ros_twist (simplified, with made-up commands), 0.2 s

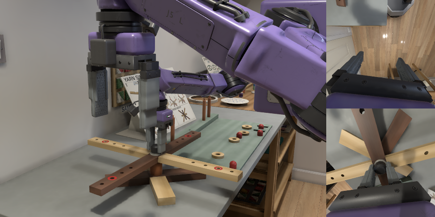R 445 32 114, 0 0 -100, 98 -21 0, 33. L 260 500 354, 0 0 -100, -98 21 0, 94. Base. Camera -24 935 490, 43 -87 -24, -90 -44 0

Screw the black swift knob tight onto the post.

right_twist: {linear: {x: -0.001, y: 0.000, z: -0.005}, angular: {x: 0.00, y: 0.00, z: -1.87}}
right_gripper: {position: 0.000}
left_twist: {linear: {x: 0.000, y: 0.000, z: 0.000}, angular: {x: 0.00, y: 0.00, z: 0.00}}
left_gripper: {position: 0.094}
cmd_vel: {linear: {x: 0.000, y: 0.000}, angular: {z: 0.00}}
